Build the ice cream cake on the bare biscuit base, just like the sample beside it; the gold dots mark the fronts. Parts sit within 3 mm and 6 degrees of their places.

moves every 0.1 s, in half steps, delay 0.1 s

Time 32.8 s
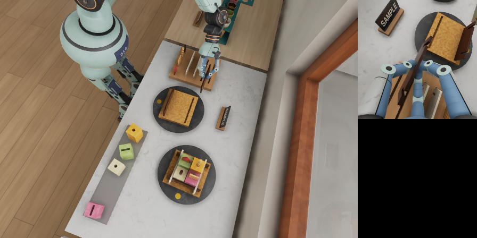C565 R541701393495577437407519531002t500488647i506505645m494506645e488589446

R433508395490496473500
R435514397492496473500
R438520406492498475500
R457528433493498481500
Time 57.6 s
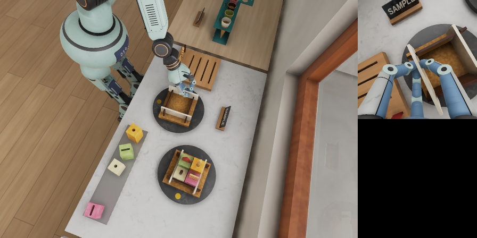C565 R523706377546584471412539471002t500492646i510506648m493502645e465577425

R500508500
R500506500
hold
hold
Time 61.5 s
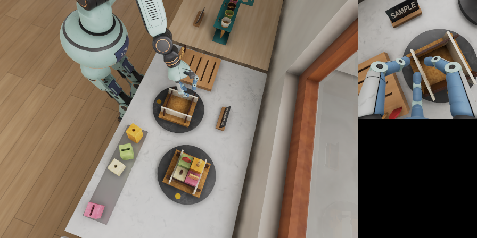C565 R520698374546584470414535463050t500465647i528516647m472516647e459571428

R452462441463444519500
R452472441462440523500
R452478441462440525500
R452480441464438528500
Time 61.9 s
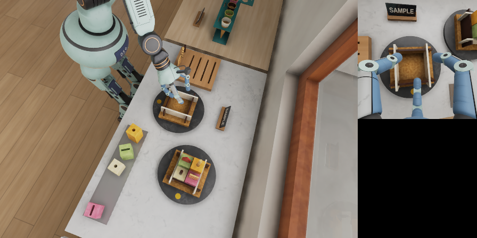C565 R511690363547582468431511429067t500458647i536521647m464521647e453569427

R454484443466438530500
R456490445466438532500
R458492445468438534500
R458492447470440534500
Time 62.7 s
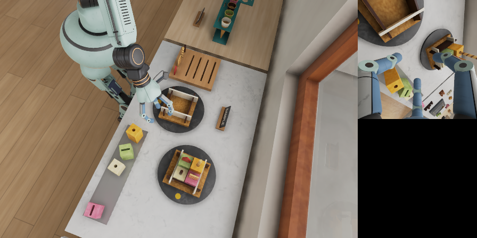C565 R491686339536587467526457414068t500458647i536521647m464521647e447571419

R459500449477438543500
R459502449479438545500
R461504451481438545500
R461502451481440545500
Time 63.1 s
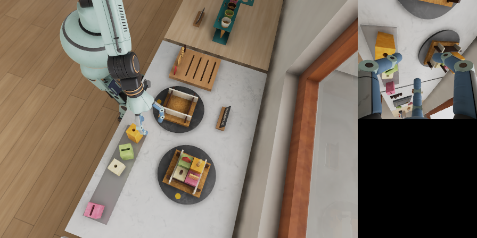C565 R481686328523591466574461446068t500458647i536521647m464521647e446573414

R459504451483440547500
R461506451485440549500
R463510453486442551500
R461510451488442551500
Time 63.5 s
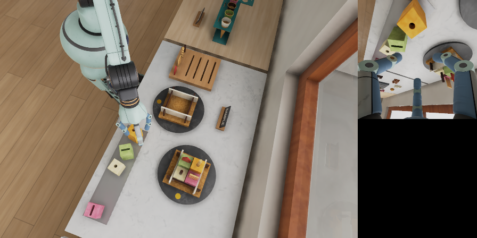C565 R471687316505592461600493496068t500458647i536521647m464521647e448578407

R461512451490442551500
R461514451492444554500
R461518451496446556500
R459522449498446556500
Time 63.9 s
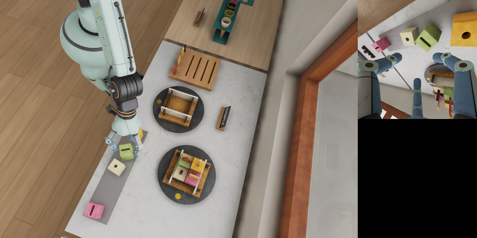C565 R462689307489589456590527533068t500458647i536521647m464521647e449583402

R459528449498448554500
R459536451500454552500
R469540462501468540500
R478538472502480524500
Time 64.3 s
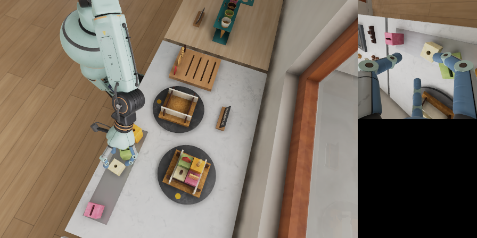C565 R453695295473581449553557563068t500458647i536521647m464521647e451591394

R489524485
R496508498500498502500
R498502502
hold
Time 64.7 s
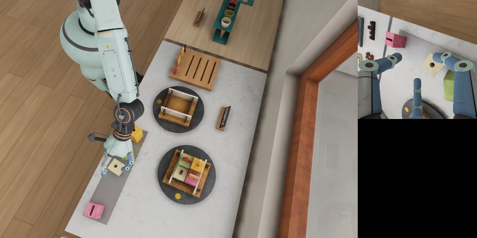C565 R450700291469579447540561568068t500458647i536521647m464521647e451596390

hold
hold
R498514502
R496530502498498500500
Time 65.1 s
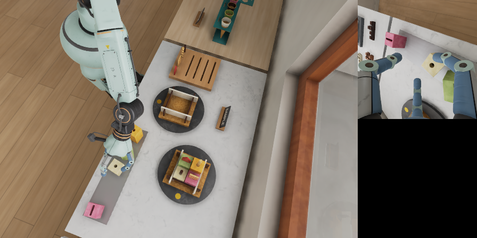C565 R449701292468579447540562568068t500458647i536521647m464521647e451597390

R496540502
R498542500500498500500
R500534500
R500522500500498500500
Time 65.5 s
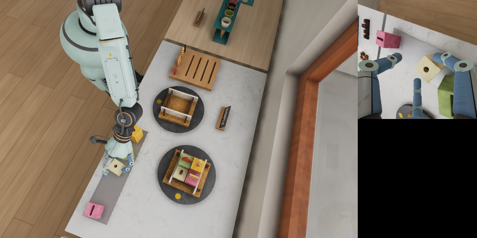C565 R449709292469579447539562568068t500458647i536521647m464521647e452600388

R500510500
hold
hold
Ri492495500m508496500
Ri494496501m506497501
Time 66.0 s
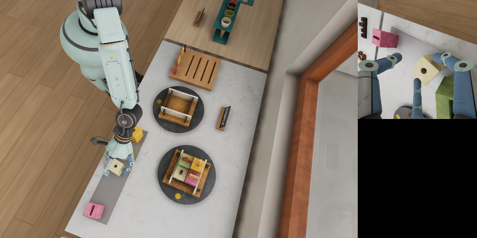C565 R449711292469579446539562568068t500458647i536521647m464521647e452602387

Ri494496501m506497501
Ri494496501m506497501
Ri493496500m507496500
Ri492496499m507496500
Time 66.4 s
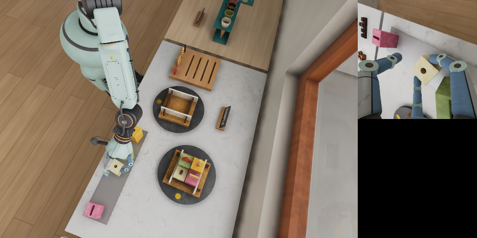C565 R449711292469579446539562568057t500458647i530516648m470517648e452602387

Ri490496498m508496499
hold
Ri492498499m509498499
hold
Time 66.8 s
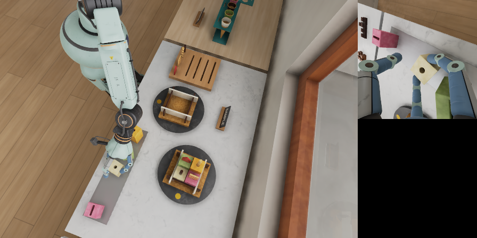C565 R449711292469579446539562568055t500458647i528514648m470515649e452602387

Ri492499499
hold
hold
R500496500
R500492500
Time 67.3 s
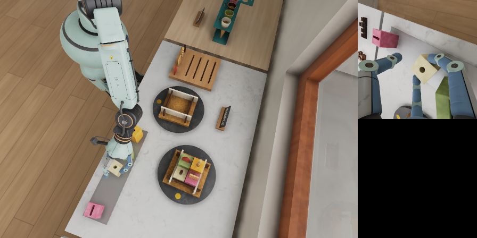C565 R449711292469579446539562568055t500458647i529514649m471515649e452601387

R500484500
R500480500
R500476500
R500476500
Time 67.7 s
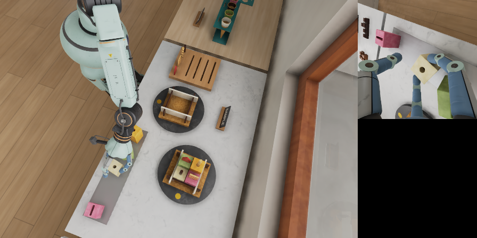C565 R449708292469579446539562568055t500458647i529514649m471515649e452600388

R500484502
hold
hold
hold
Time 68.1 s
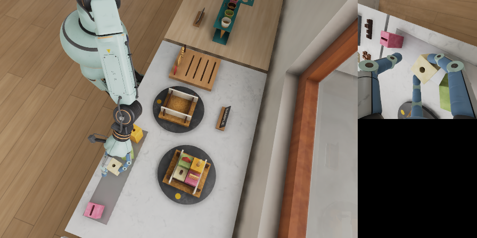C565 R449705292469578446539562568055t500458647i529514649m471515649e451598389

R504480498
R510456499
R516428501
R524410506
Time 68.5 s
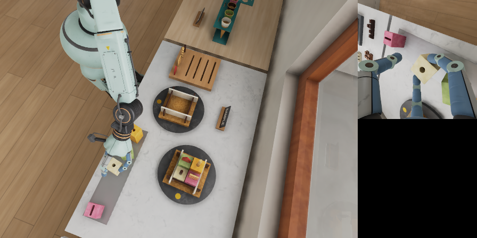C565 R450698292469579446539562568055t500458647i529514649m471515649e451594392

R533398514500498500500
R542398527500496500500
R551402540500496500500
R557410548500496500500
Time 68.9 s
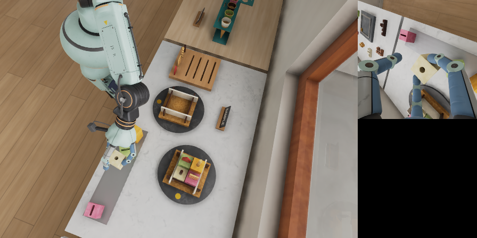C565 R457679295471578445538562569055t500458647i529514649m471515649e451585400

R560422558502494500500
R565432569502494500500
R569444575500494500500
R571456581500494500500
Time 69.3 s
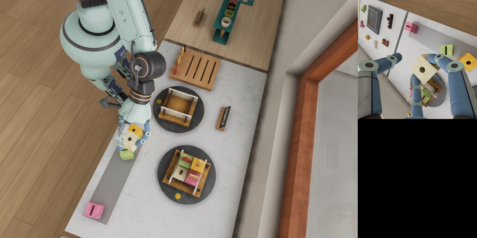C565 R470661307473578444535562570055t500458647i529514649m471515649e452576413

R570470587502492500500
R570482591502492500500
R570496593502492500500
R568508595502492500500
